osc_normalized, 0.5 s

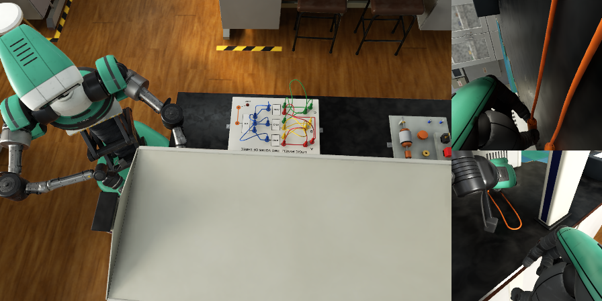R 540 120 63, 1 53 -85, 100 -1 0, 18, tips 15 23 124, 15 70 125, 6 44 74, -10 41 66, -21 39 60. L 819 301 23, 57 62 -55, -74 67 -1, 1, tips 15 -35 125, 16 -58 126, 6 -44 65, -10 -42 58, -21 -41 52. Base. Camera 1074 358 1396, -39 10 -92, 43 90 -8

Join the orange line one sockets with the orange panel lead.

[0.001, 0.043, 0.000, 0.000, 0.000, 0.000, 0.61, 0.000, 0.000, 0.000, 0.000, 0.000, 0.000, 0.000, 0.000, 0.000, 0.000, 0.000, 0.000, 0.000, 0.000, 0.000, -0.507, 0.205, 0.100, -0.231, 0.098, 0.159, 1.00, 0.004, -0.030, -0.008, 0.007, 0.026, -0.011, 0.000, 0.000, -0.007, 0.000, -0.007, -0.007, -0.005, -0.005, -0.005, 0.000, 0.000, 0.000]
